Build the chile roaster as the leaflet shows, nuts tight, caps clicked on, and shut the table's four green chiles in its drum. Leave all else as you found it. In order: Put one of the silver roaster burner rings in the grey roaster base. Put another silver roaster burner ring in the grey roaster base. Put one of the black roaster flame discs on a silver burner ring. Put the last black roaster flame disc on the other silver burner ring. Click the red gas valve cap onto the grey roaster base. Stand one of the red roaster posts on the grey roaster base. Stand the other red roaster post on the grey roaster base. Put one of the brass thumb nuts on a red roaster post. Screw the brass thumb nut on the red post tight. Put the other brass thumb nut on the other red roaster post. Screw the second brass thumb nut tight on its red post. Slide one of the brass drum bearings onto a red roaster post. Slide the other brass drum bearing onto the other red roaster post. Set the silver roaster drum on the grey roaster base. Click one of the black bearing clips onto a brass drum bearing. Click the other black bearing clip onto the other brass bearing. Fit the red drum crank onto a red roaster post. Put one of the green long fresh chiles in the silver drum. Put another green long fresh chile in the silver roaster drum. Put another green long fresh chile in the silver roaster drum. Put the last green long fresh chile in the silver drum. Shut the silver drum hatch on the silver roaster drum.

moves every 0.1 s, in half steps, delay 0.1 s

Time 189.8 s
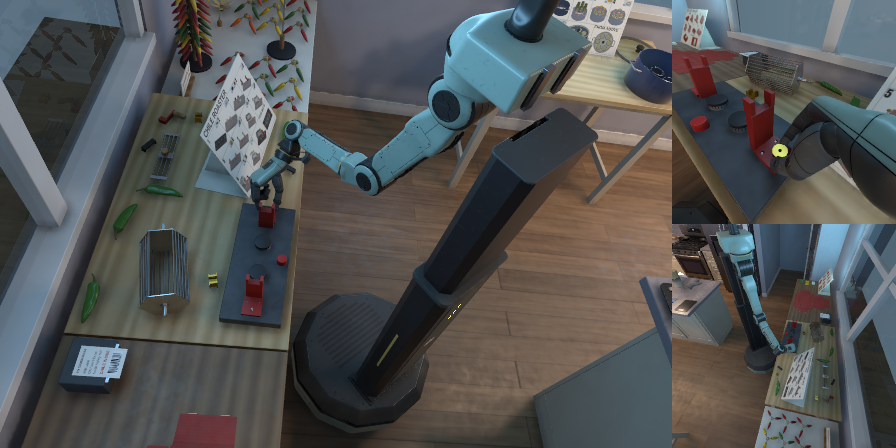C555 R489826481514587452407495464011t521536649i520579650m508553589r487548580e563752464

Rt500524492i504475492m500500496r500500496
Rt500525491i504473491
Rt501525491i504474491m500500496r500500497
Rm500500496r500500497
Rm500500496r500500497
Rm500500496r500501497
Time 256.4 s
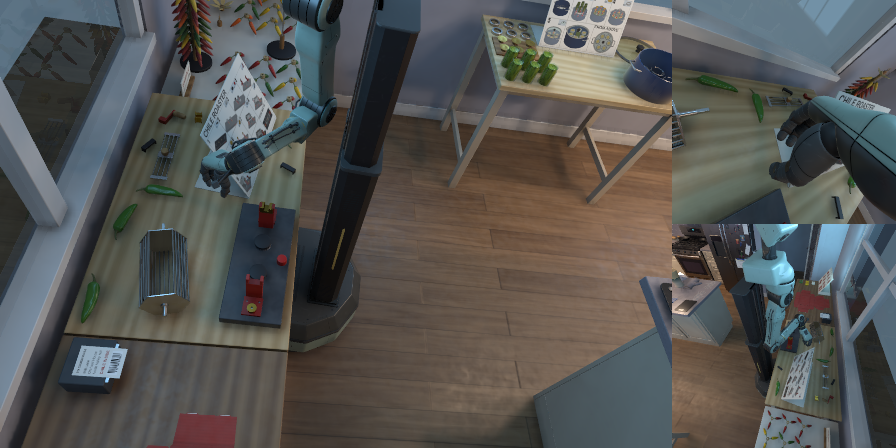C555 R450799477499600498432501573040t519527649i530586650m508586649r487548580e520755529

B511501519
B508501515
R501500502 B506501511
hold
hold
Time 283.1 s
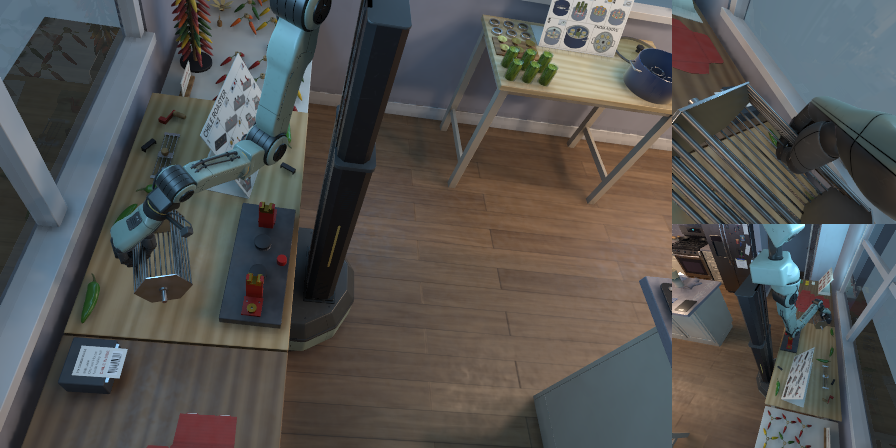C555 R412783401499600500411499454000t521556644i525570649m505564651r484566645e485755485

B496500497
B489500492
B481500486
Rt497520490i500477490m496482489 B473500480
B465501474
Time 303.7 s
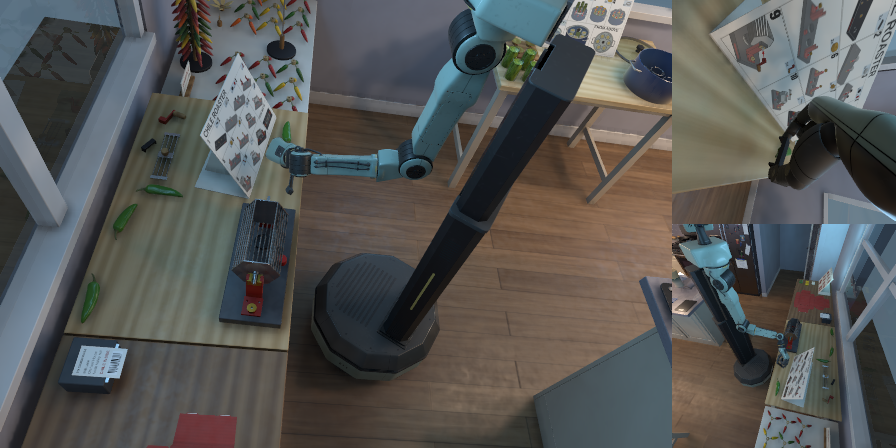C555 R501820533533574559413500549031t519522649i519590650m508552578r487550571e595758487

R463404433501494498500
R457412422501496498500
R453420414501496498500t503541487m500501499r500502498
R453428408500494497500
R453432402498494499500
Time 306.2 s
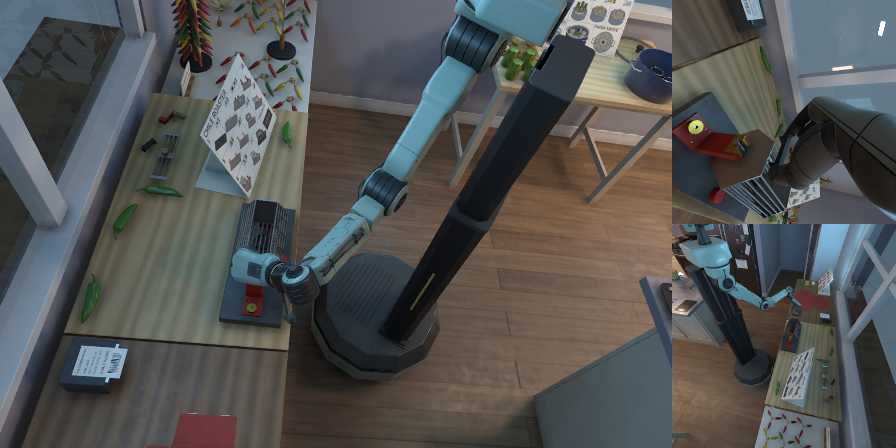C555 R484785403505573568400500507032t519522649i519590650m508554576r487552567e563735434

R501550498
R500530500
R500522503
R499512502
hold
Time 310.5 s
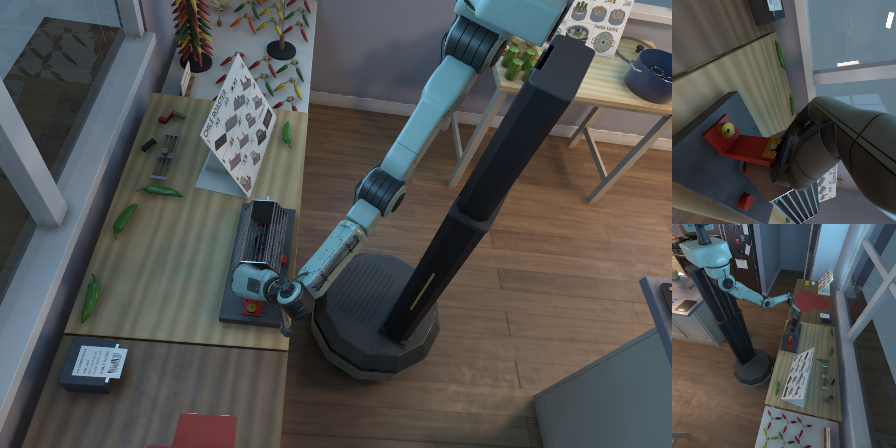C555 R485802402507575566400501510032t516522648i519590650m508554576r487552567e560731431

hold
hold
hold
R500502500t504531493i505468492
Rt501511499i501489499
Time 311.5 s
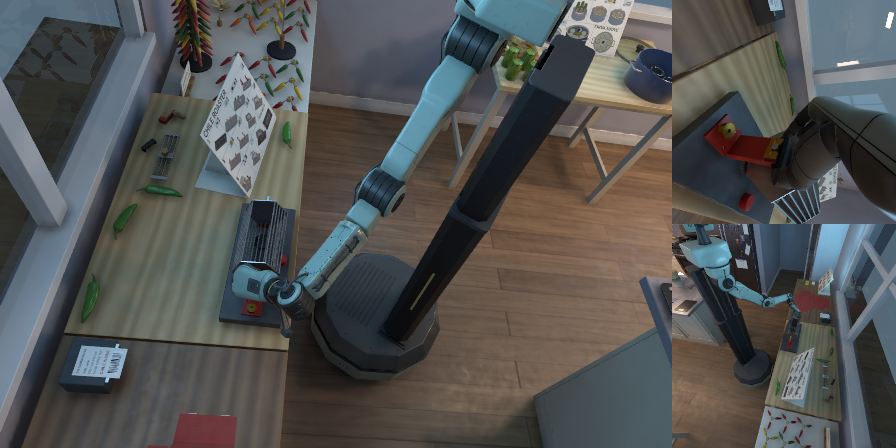C555 R485803402507575566400501510035t514520648i519593650m508554576r487552567e560730430

Rt502493500i501506500m500499504r500498504
Rt504491500i501509500m500498508r500498506
Rt504495500i500505500m500498509r500499506
R500498500t503499500i500501500m500500507r500499507
R500486500t502501500i500498500m500500506r500499506
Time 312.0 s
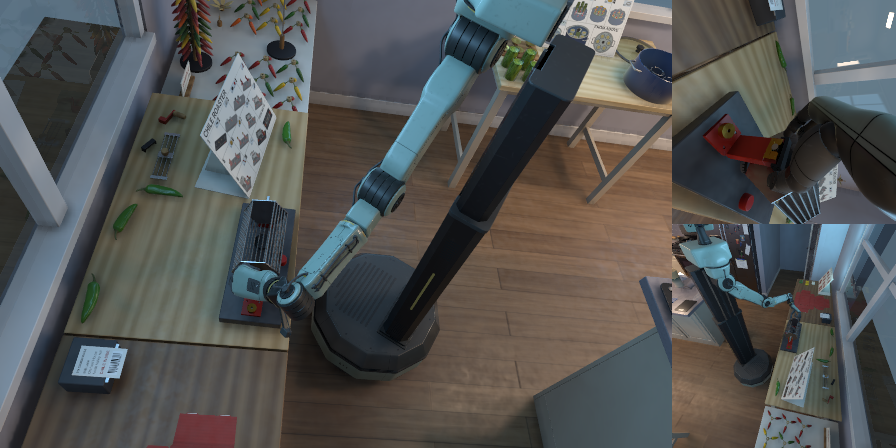C555 R485803402507575566400501510046t517511648i519601650m508552583r487550572e560730430

R502474501r500498505
R502472501t501501500
R502474501
R502484501
hold
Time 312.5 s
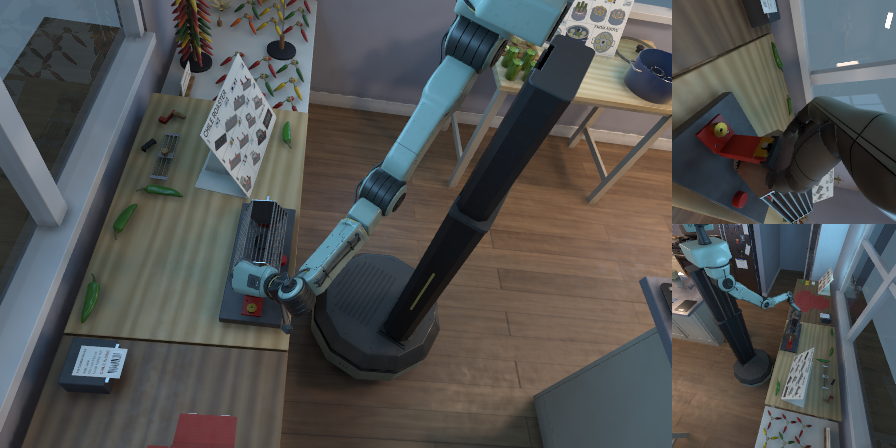C555 R485797402507575566400501510044t519513648i519599650m508552589r487548579e561733432

hold
hold
Rt500502500i500499500
Rt500505500i500495500
Rt500505500
Rt500505500i500495500
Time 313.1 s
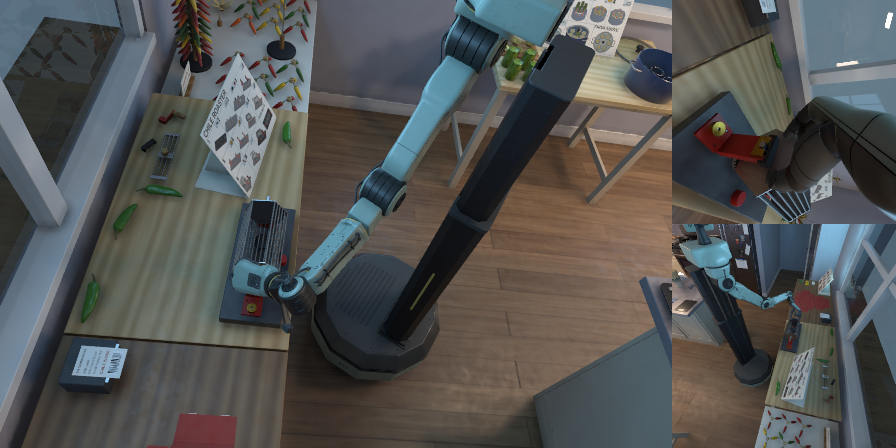C555 R485797402507575566400501510041t519515648i519598650m508552589r487548579e562733432

Rt500504500i500495500
Rt500504500i500495500
Rt500503500i500494500
Rt500503500i500494500
Rt500503500i500494500
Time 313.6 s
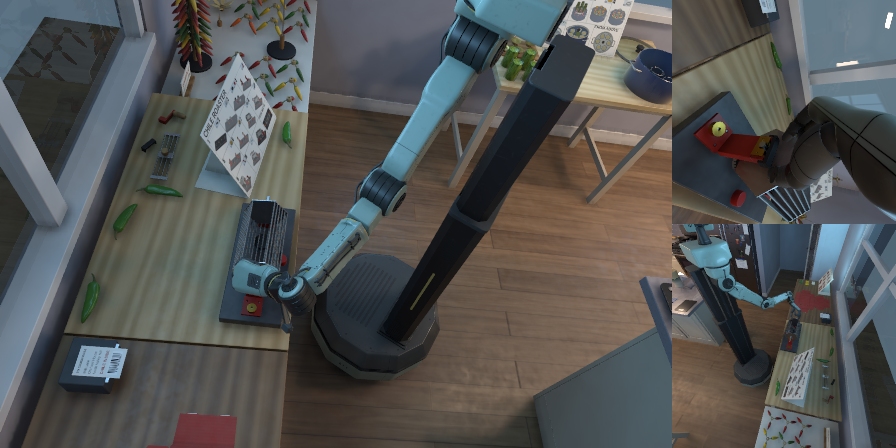C555 R485797402507575566400501510031t519521648i519590650m508552589r487548579e562733432

Rt500504500i500494500
Rt500504500i501494500m500501501
Rt500504500i501494500
Rt500504500i501494500
Rt500504500i500494500
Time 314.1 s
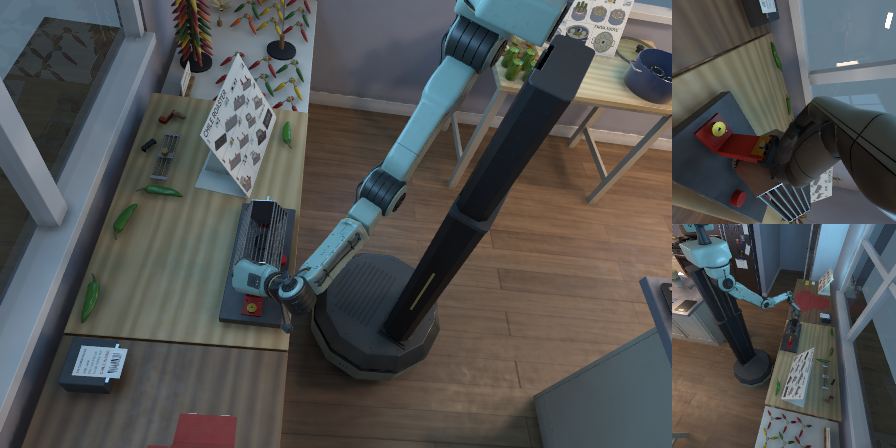C555 R485797402507575566400501510021t519526649i520580650m508553590r487548579e562733432

Rt500504500i500494500
Rt500504500i501494500
Rt500504500i501494500
Rt500505500i501494500
Rt500505500i501494500
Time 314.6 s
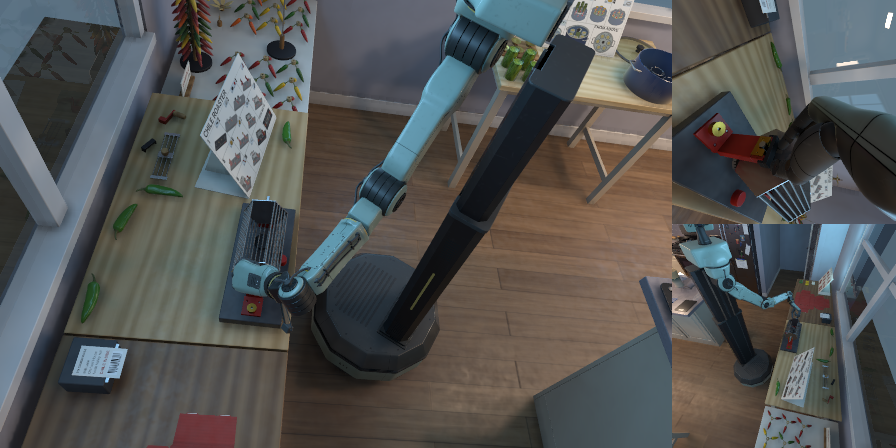C555 R485797402507575566400501510011t520532649i522571651m508553590r487548579e562733432

Rt500505500i501494500
Rt500505500i501495500
Rt500505500
Rt500505500i500498499
Rt500505500
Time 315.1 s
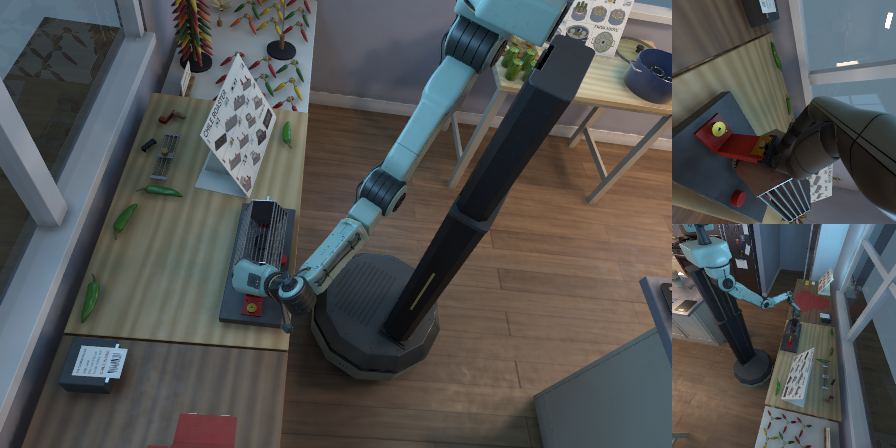C555 R485797402507575566400501510000t520539649i523564651m508553590r487548579e562733432

Rt500505500
R500508500t500505500
R500516500t500505500
R500520500t500502499
R500526500t501511496i502490497m500500498r500500499
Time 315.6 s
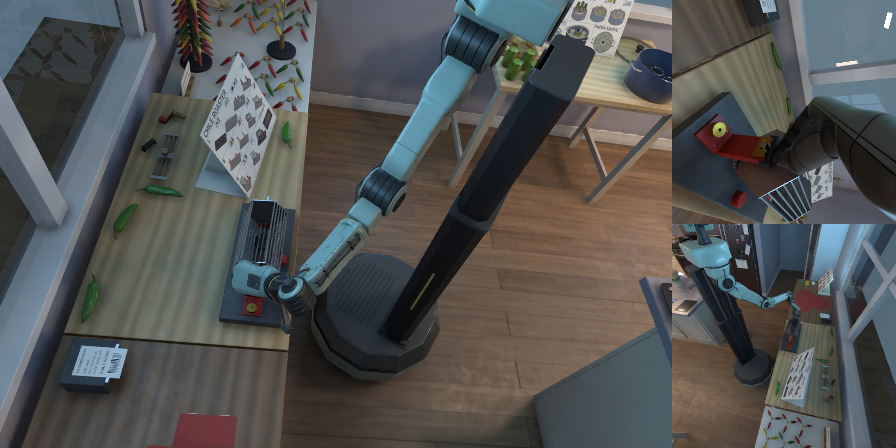C555 R485797402507575566400501510000t520546649i522562650m508553590r487548579e561732432

R500532500498500499500t503525490i505476490m500499496r500500497
R502538501t504536482i507465481r500500496
R502538501t505536482i507466481m500500496r500500496
Rm500500496r500500497
Rt506535483m500500496r500500497
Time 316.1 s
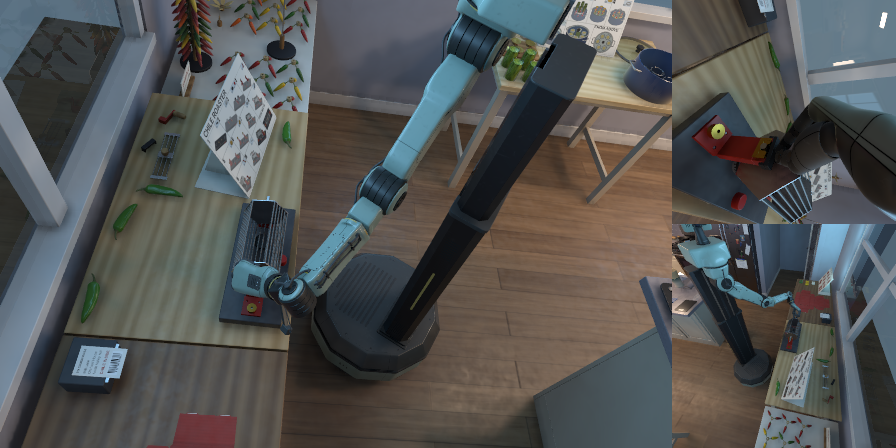C555 R485798402506575566401498510000t518549648i523560650m508552585r487548575e560730430

Rm500500496r500501497
Rm500500496r500501497
Rm500500496r500501497
Rt505528487i506473486m500500497r500501497
Rt504520491i505481491m500500497r500501497
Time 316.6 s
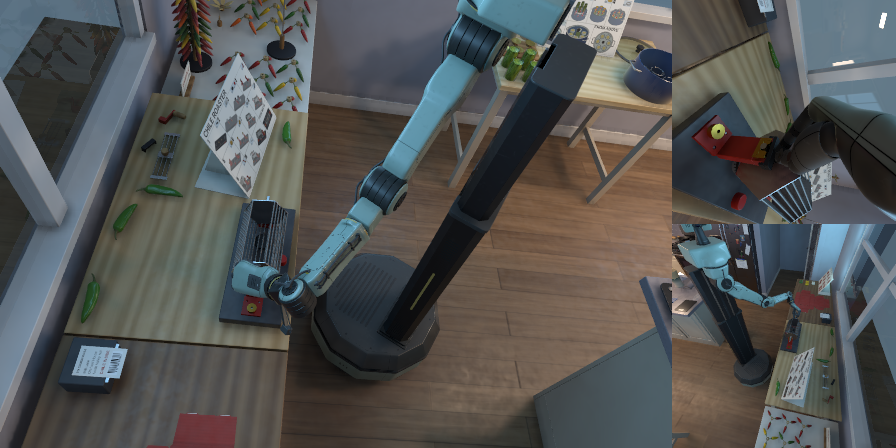C555 R485798402506575566401498511000t518549648i523560650m508552579r487549571e560730430

Rt502512494i503489495m500501497r500501497
Rt501504497i502497499m500501497r500501497
Rt501499499i501502501m500501498r500501498
R503534500i501503501m500501500r499501500
R503518500t500491501i500513503m500500504r500500504
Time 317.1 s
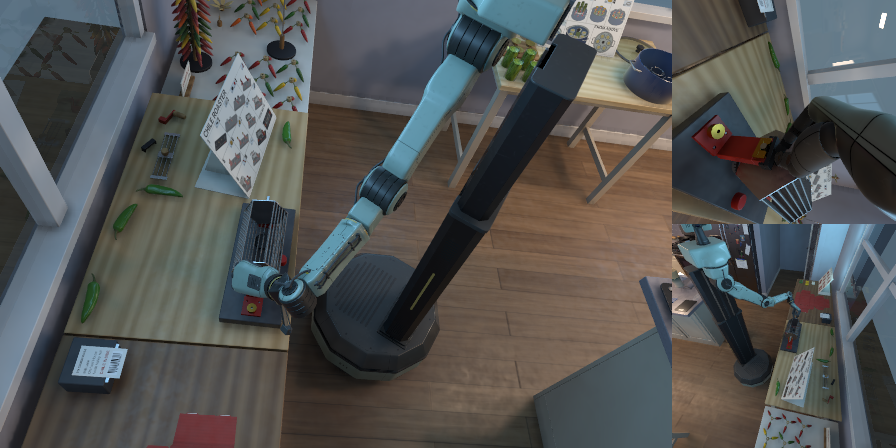C555 R485798402506574566401498510000t518546647i523560649m508553574r487551566e560730430

R502496501t500475502i498530504m500497509r500499508
R499470502t500466501i498536502m500497510r500498507
R502444504t501473499i498534498m500500507r500497509
R516428512t501486499i499516497m500501507r500499506
R529422518t500496500i499506498r500500505
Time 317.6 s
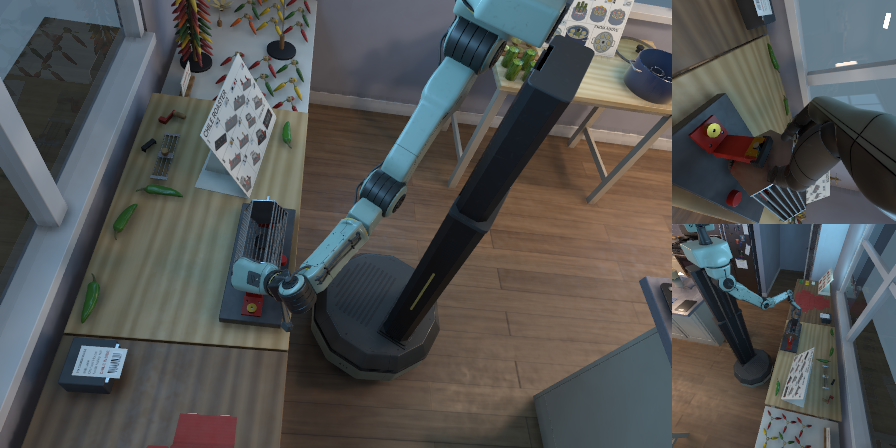C555 R485793402507575566400501510035t519518649i521592653m508551584r486549574e563734434

R538428526501502498500
R546436533t500501500i500499500r500500501
R548452534i500499500
R542470531
R529484525503500500500
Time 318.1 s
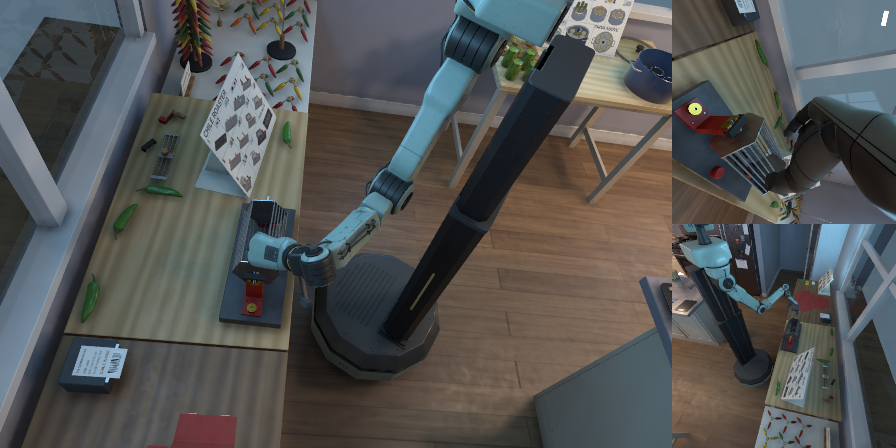C555 R495773409507576565401501510048t519510648i520602650m508552590r486549580e570742442

R514494512t501501501i500499500
hold
Rt500501500
hold
B500500501
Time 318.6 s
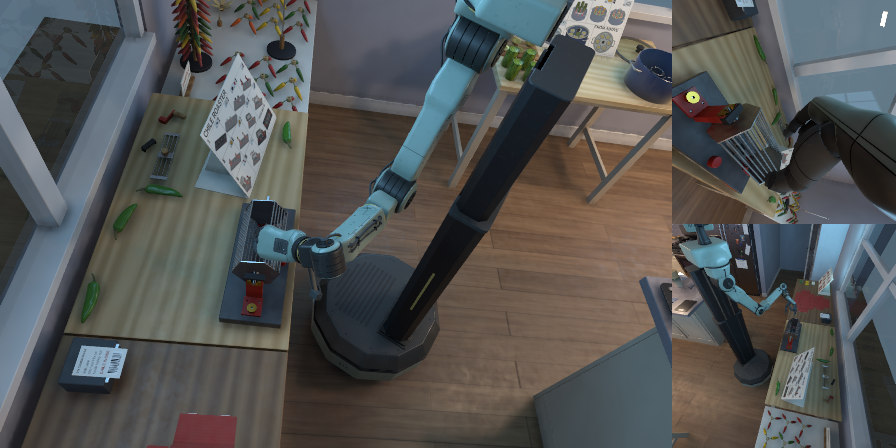C555 R499771412507575566400501510046t520511649i520601650m508552590r486549580e573744444

B501500504
B503500509
B505500515
B507500520
B509500525
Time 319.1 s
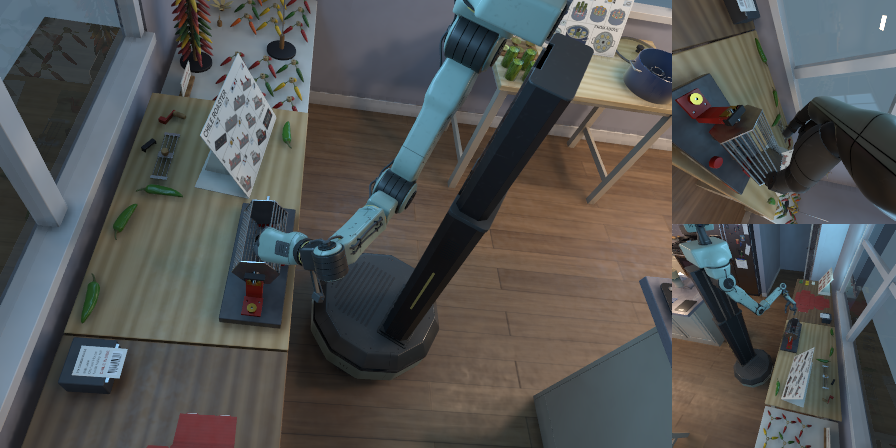C555 R500771410506575566400501508046t519512648i520601650m508552590r486549580e573744444

B510500530
B512500534
R501500499 B513500539
B515501543
B516501547
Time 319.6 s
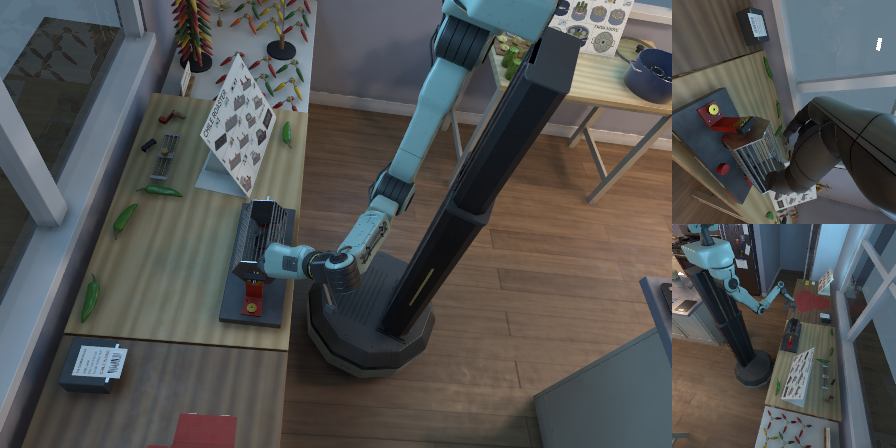C555 R503771399498575566400501496046t519512648i520601650m508552590r486549580e571744441

B517501549
B518501553
B520501557
R502500499 B521501560
B522501562
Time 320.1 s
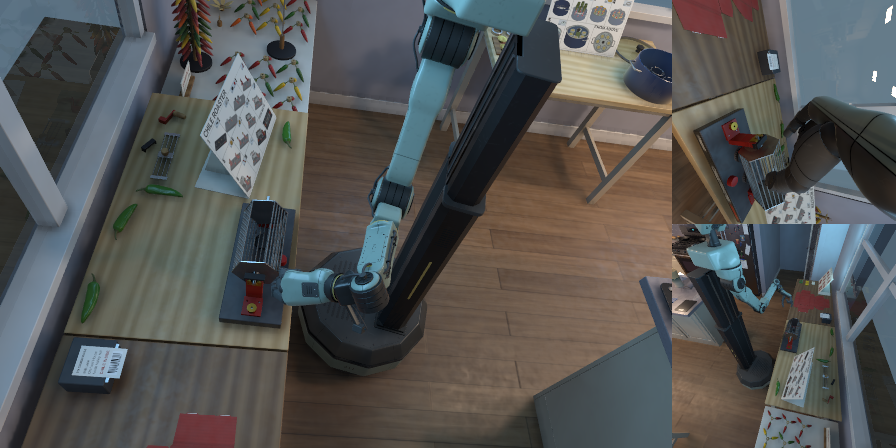C555 R511771384486575565402501479046t519512648i520601650m508552590r486549580e571744437

B522501564
B523502566
B524502568
B524502568
B524502569
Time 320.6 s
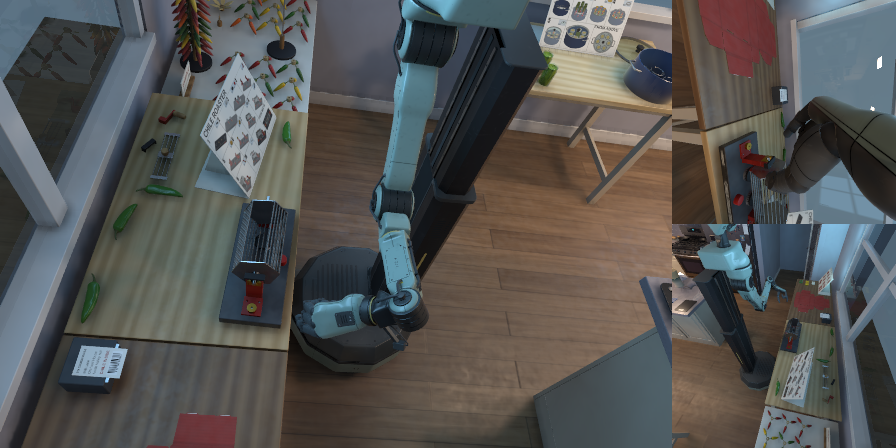C555 R527771364469575559412501453046t519512648i520601650m508552590r486549580e571744431

B524502569
B525502569
B525502569
B524502568
B523502567
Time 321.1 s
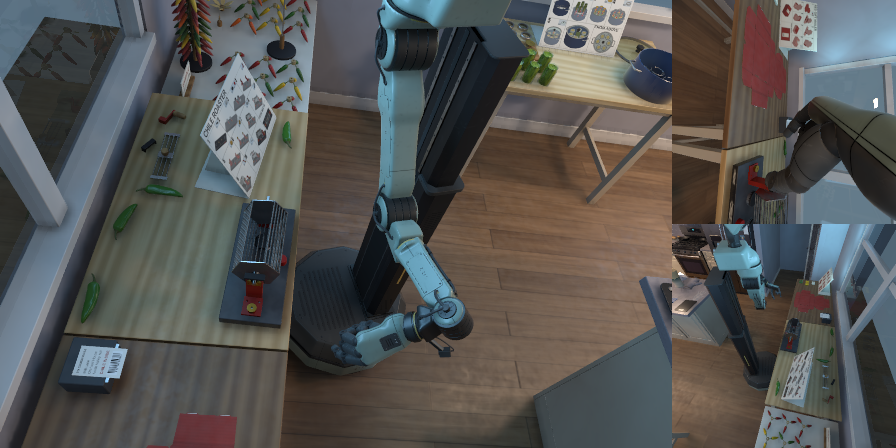C555 R548771349455575548427501431046t519512648i520601650m508552590r486549580e572744425

B523502565
B522502563
B522502561
B521502559
B520501556
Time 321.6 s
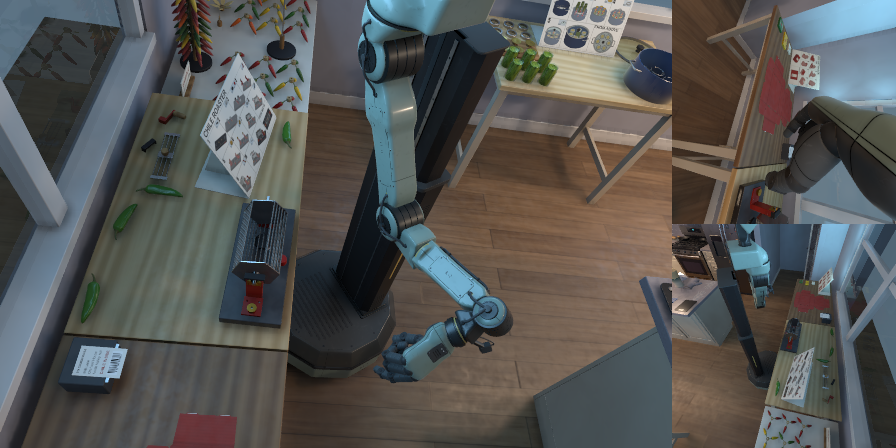C555 R569771341445575537445501416046t519512648i520601650m508552590r486549580e575744421

B518501553
B517501551
B516501548
B515501543
R498500499 B514501539
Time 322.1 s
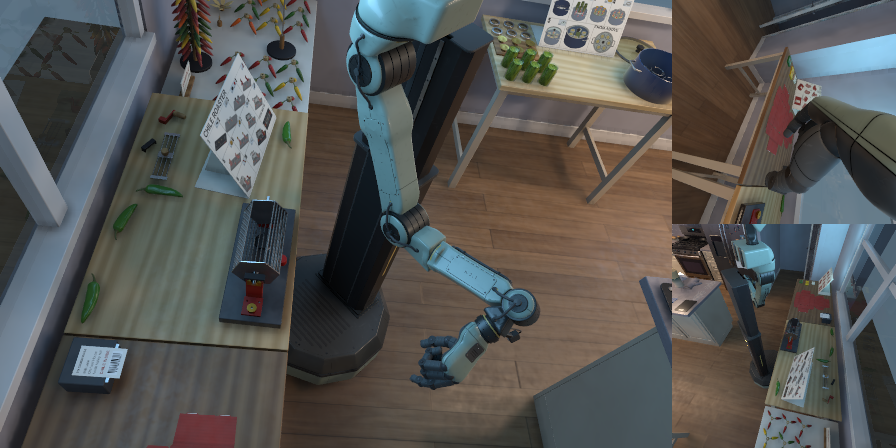C555 R588771338439575525464501407046t519512648i520601650m508552590r486549580e578744417

B512501534
B510501530
R499500502 B509501526
B507501521
B505501515
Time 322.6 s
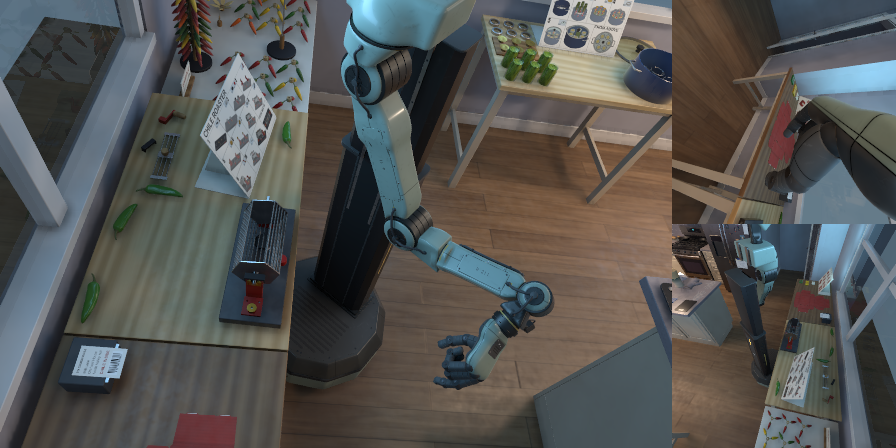C555 R602771339436575516477501403046t519512648i520601650m508552590r486549580e580744416

R498500499 B503501511
B502501507
hold
hold
hold
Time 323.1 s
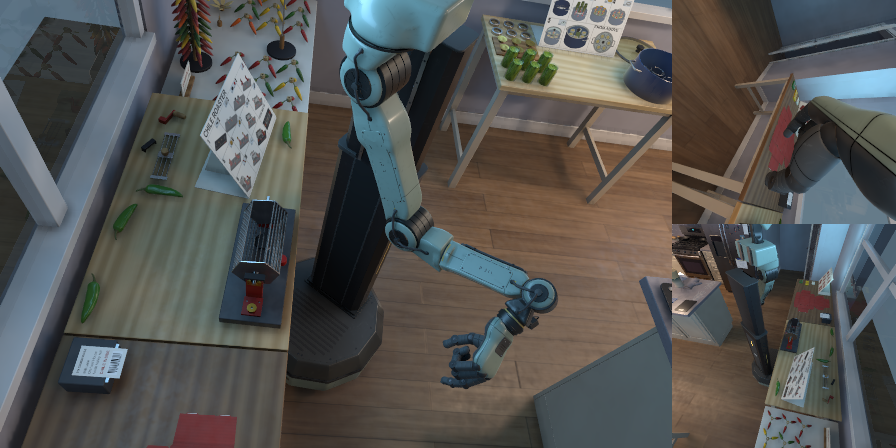C555 R605771339435575513481501402046t519512648i520601650m508552590r486549580e580744415

R500502500 B500500500
R500510500e500510500
R500520500e500520500
R500528500e500530500
R500536500e500538500
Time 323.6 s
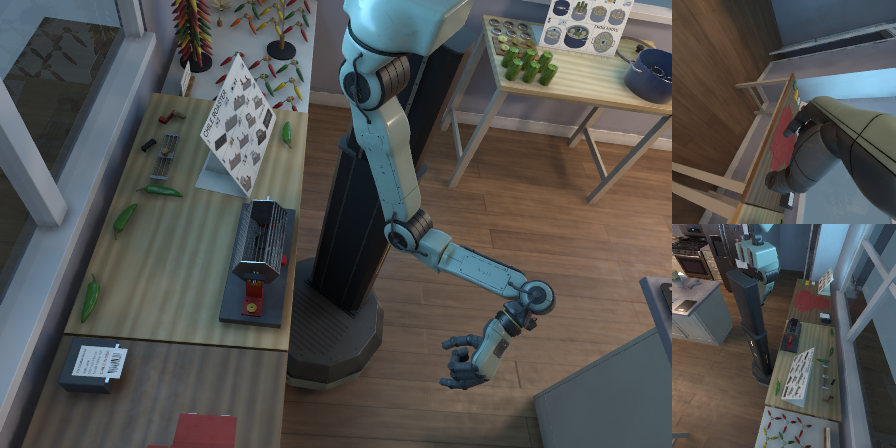C555 R605775339435575513481501402046t519512648i520601650m508552590r486549580e580746415

R499546502e499544502
R499554502e499544502
R500548500e499542502
R500540500e500540500
R500538500e500540500
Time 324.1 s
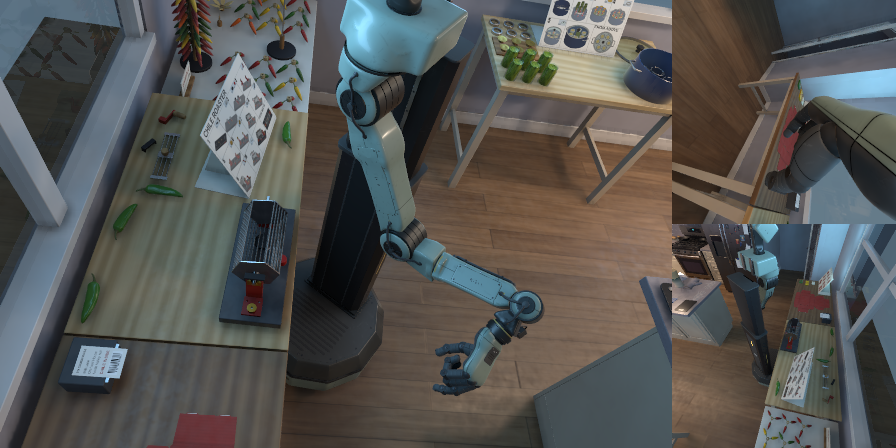C555 R605787339435575513481501402046t519512648i520601650m508552590r486549580e580758415

R500540500e500540500
R500538500e500540500
R500540500e500540500
R500540500e500540500
R500540500e500540500
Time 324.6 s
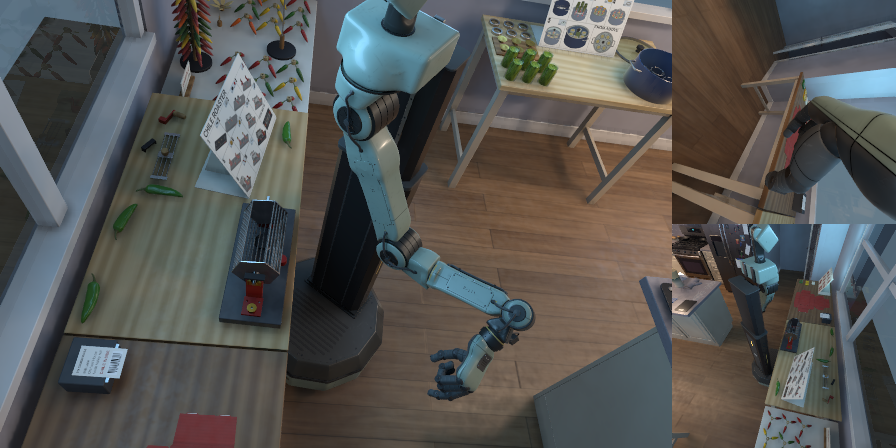C555 R605799339435575513481501402046t519512648i520601650m508552590r486549580e580769415

R500538500e500540500
R499538502e500540500
R499540502e500540500
R500542500e500540500
R500540500e500540500
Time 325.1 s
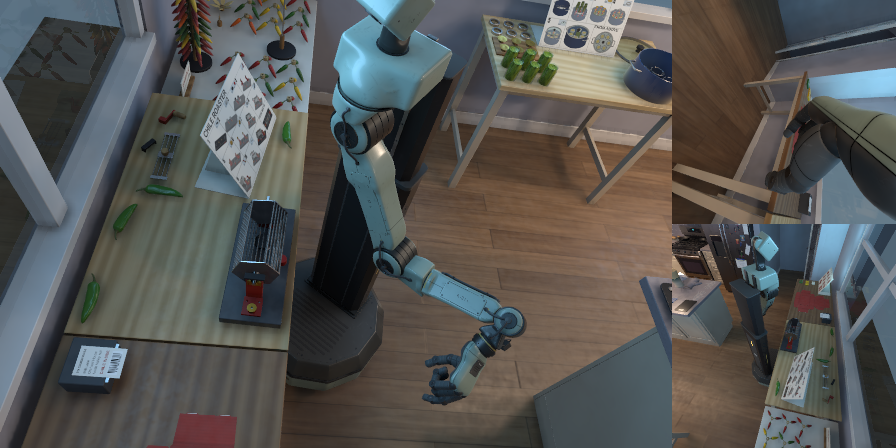C555 R605810339435575513481501402046t519512648i520601650m508552590r486549580e580780415

R500536500e500540500
R498538499e500540500
R498540499e500540500
R500540500e500540500
R500538500e500540500
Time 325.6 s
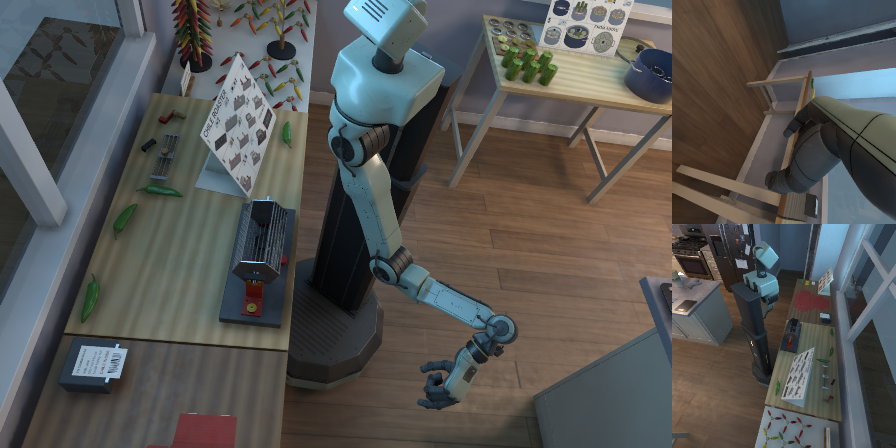C555 R605821339435575513481501402046t519512648i520601650m508552590r486549580e580791415

R500532500e501540498
R500522500e501534498
R500512500e501520498
hold
hold
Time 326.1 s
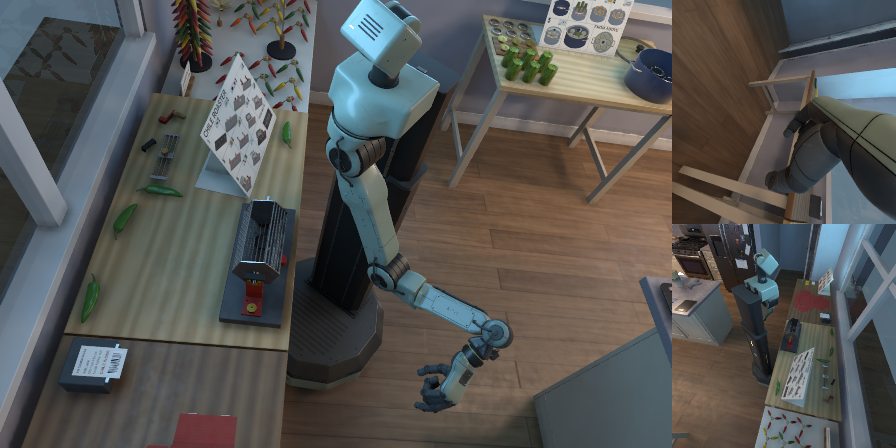C555 R605827339435575513481501402046t519512648i520601650m508552590r486549580e580800415

R488496496498502499500
R473490490496502499500
R450482484494504498500
R430474477492508497500
R408466470491512499500
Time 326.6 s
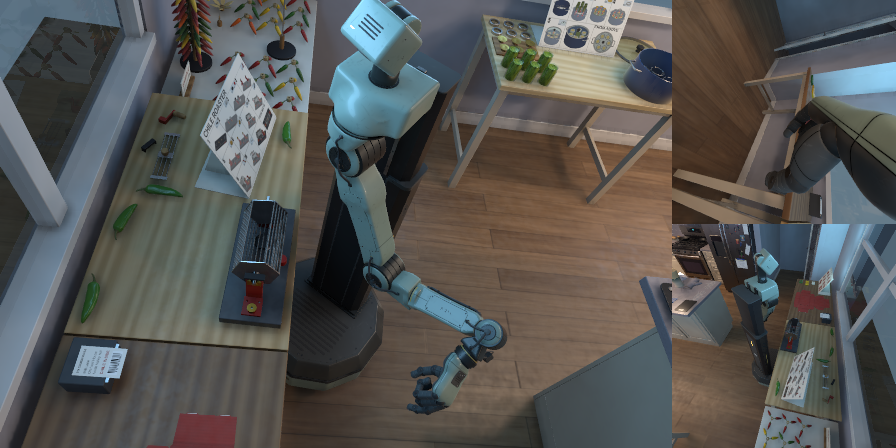C555 R597824336437576512478498402046t519512648i520601650m508552590r486549580e577802415

R390460467490516497500
R381458470488518496500
R378458473487518498500
R376458477488520499500
R376458479490522497500
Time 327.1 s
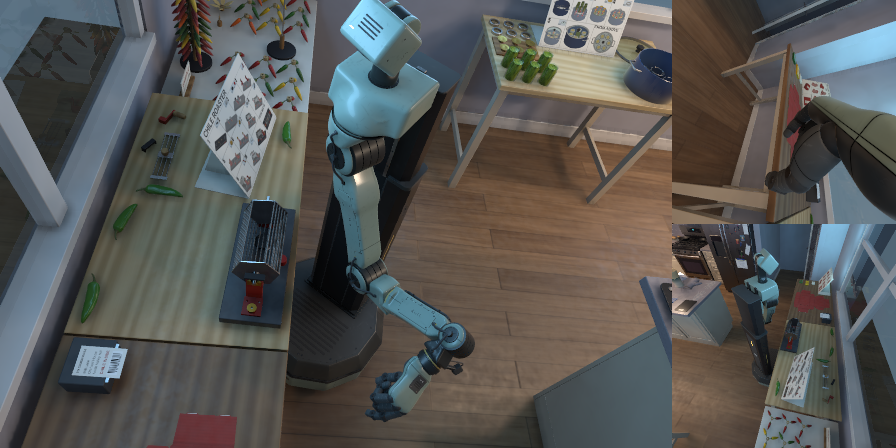C555 R570814329441580513465490407046t519512648i520601650m508552590r486549580e565805414

R374458483491524499500
R375460485490526500500
R374462490490526500500
R373462491492526501500
R372462496493528500500
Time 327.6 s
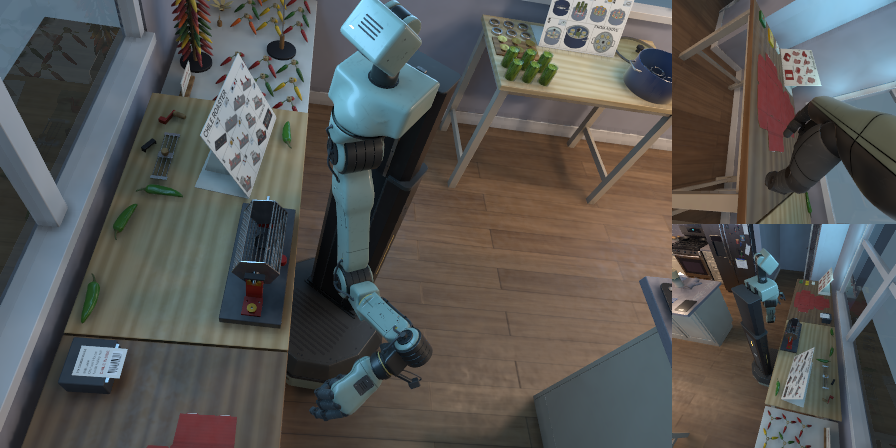C555 R532802325448583520442483420046t519512648i520601650m508552590r486549580e555805409

R372464499493530500500
R371466500493530503500
R372468503495530504500
R371470508496530502500
R370470509496532502500
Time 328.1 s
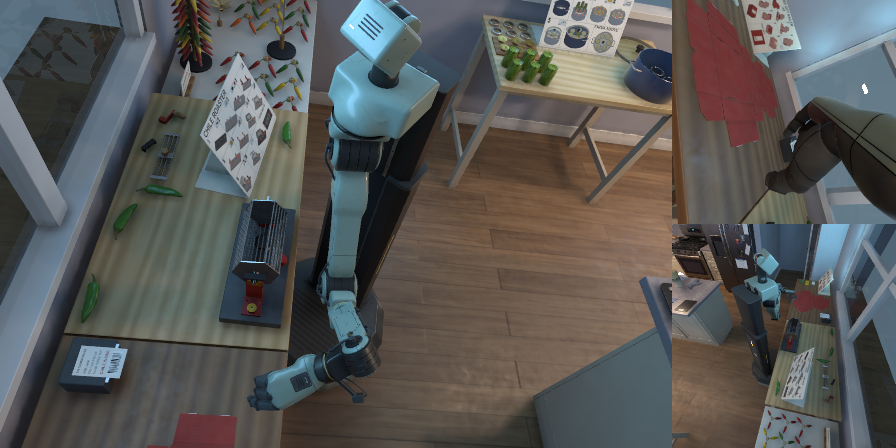C555 R497793326456585529422479441046t519512648i520601650m508552590r486549580e543802399

R370470512498532503500
R369472516499532502500
R371476520499534502500
R371478525498534503500
R372478530498534503500
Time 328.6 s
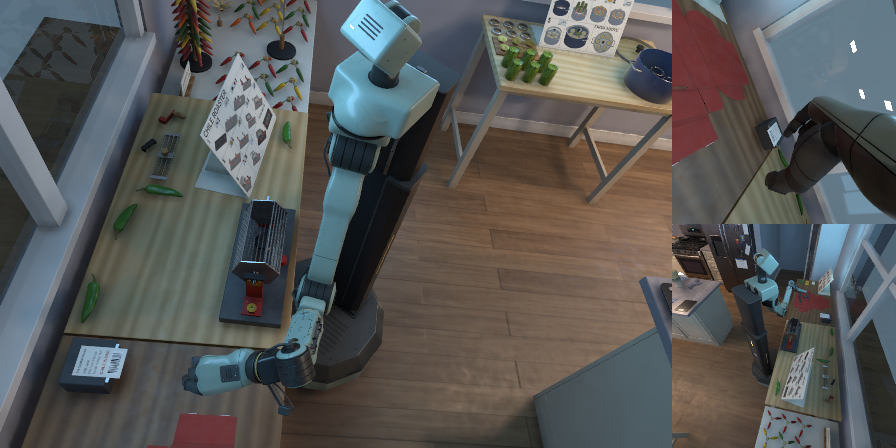C555 R465786330465585539409478466046t519512648i520601650m508552590r486549580e527794388

R373478536497536500500
R375482543497536500500
R378484549496534502500
R380484556496534502500
R383486563494536501500
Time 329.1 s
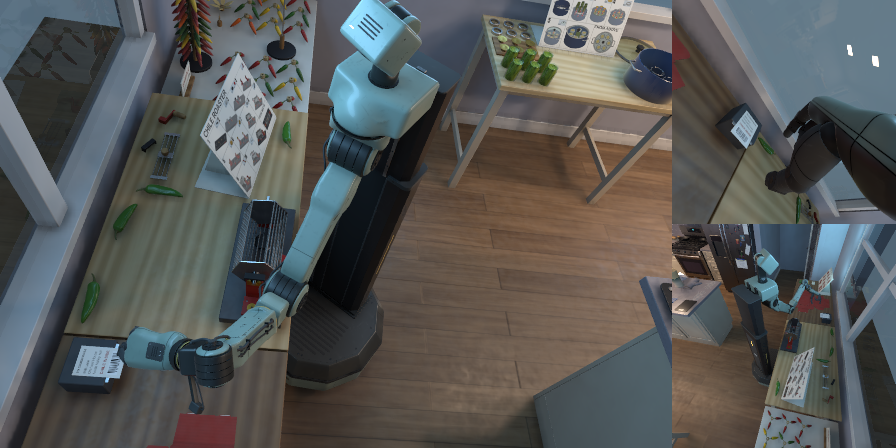C555 R428780343481586547403478502046t519512648i520601650m508552590r486549580e506783383

R387490571492534501500
R392492580490534503500
R401494589490532503500
R406496595489532505500
R413498603488532506500
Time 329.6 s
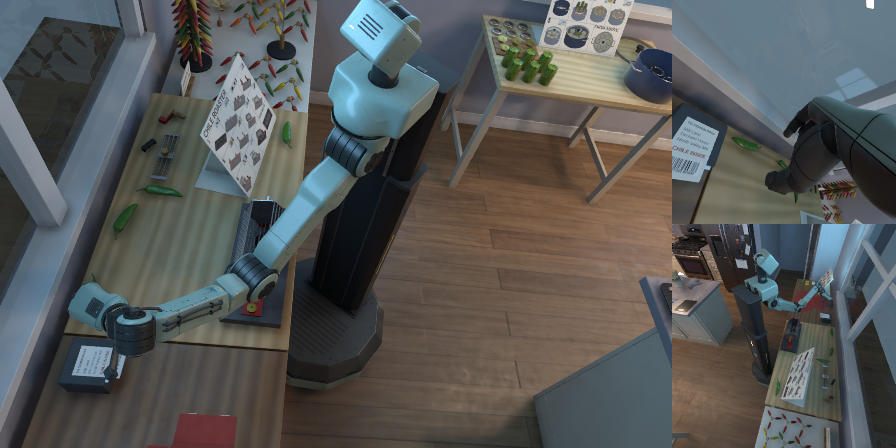C555 R399778365496590544409479535046t519512648i520601650m508552590r486549580e485772387

R423500610487530508500
R432502614487530508500
R441502618489530509500
R449504621489528512500
R457506624489528512500
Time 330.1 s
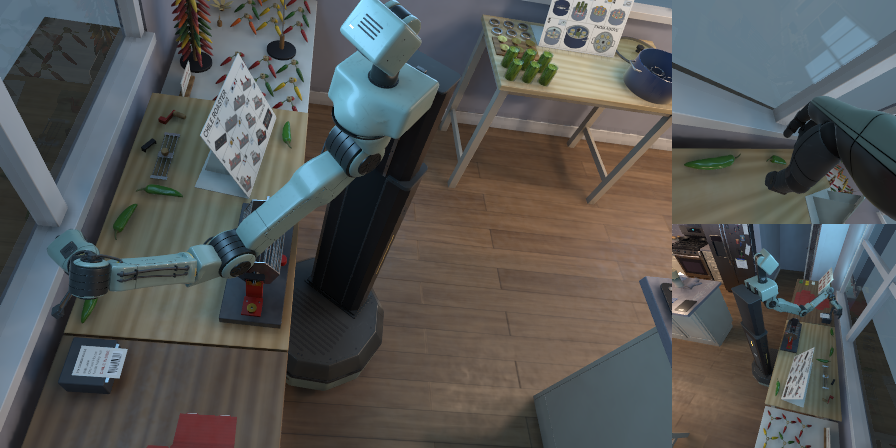C555 R381779393501594534423479561046t519512648i520601650m508552590r486549580e470769401

R466506629490528510500
R473504629490528510500
R480504629492530511500
R488504632495530511500
R495506632496530509500
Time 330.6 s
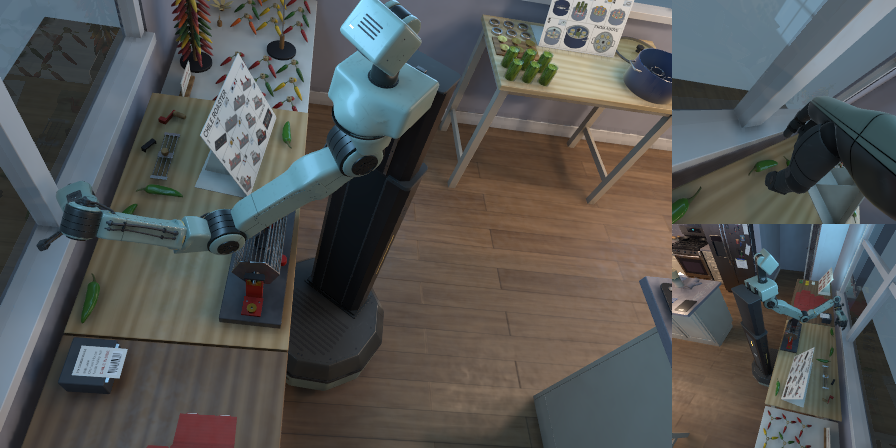C555 R372780428499597524445480581046t519512648i520601650m508552590r486549580e463772418

R502506630496530509500
R509504630496530509500
R514504631497532508500
R519506630498532506500
R523508628498532506500
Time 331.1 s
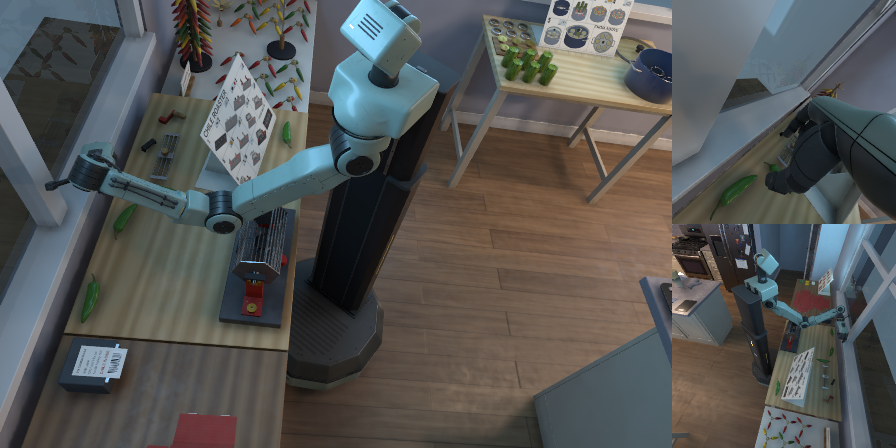C555 R374782468497598519476481595046t519512648i520601650m508552590r486549580e461775436

R524512626498532506500
R526514628498532506500
R527520626497532508500
R527526626497532510500
R527536623497532510500
